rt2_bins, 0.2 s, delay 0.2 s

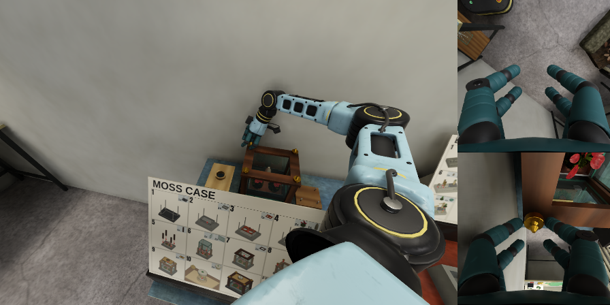R 509 -473 208, 26 23 -94, -68 73 0, 29, tips 18 -23 131, 19 23 131, -19 23 131, -19 -23 131. L 444 393 297, 1 0 -100, 10 100 0, 36, tips 19 26 131, 19 -26 131, -19 -26 131, -19 26 131. Base. Head -39 44. Camera 118 -52 698, 56 -45 -70, -62 -78 0

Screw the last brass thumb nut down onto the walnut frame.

0 129 128 128 128 128 125 212 128 131 128 128 124 128 128 124 129 128 132 128 128 128 128 128 128 128 174 128 128 128 128 128 128 128 128 128 128 128 128 128 128 128 128 128
